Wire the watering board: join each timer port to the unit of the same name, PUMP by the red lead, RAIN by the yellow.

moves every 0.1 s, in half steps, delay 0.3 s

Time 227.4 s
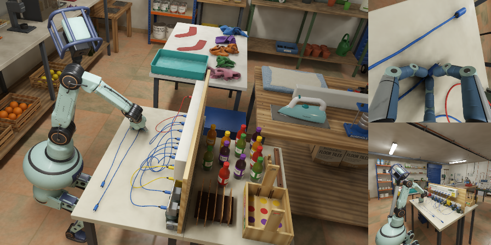C537 R456792617507583555591472530012t500487633i514508633m489507633e380692580

hold
Ri497499499
R500498500i499500501m503498498
R500488500
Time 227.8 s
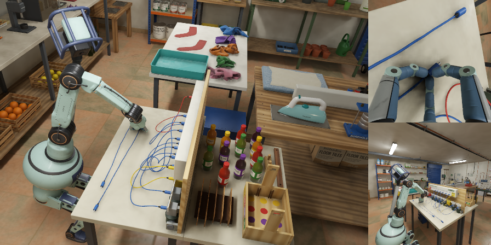C537 R456792617507583555591472530009t500488632i512506630m490506632e380692580

R500476500t500502498m503498498
R500466500t500504498i497499499m504497497
R502460501m505496497
R500456500t500505498i496498498
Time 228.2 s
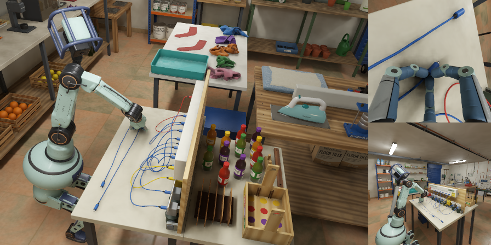C537 R456791617507583555591472530007t500488632i510506631m491505632e379692580

R500464500t500505497i495497496m507495495
R499482502t500506496i494496496m508495494
Rt500506496i495497497m509494493
R500500500
